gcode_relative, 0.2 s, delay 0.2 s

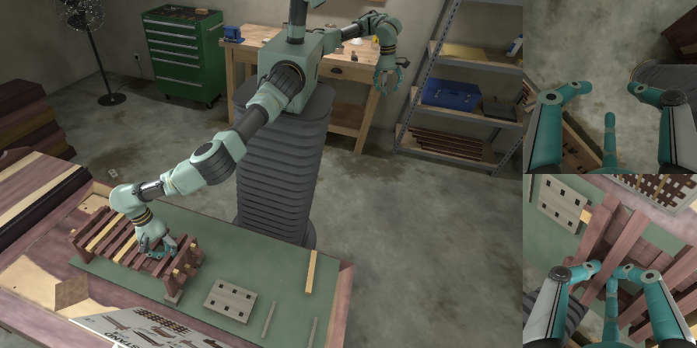R -157 -671 152, 34 0 -94, -94 -1 -34, 15, tips 0 -23 147, 8 8 143, -8 8 143. L 386 238 425, 26 -5 -97, -14 -99 2, 59, tips 0 37 146, 33 -19 147, -33 -19 147. Base. Camera 293 -1054 969, -25 70 -67, 93 36 3

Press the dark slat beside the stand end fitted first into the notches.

T1 G91 G1 X0.2 Y-0.2 Z2.9 A0.0 B0.0 C0.0 S0.2
T2 G91 G1 X0.0 Y0.0 Z0.0 A0.0 B0.0 C0.0 S59.7
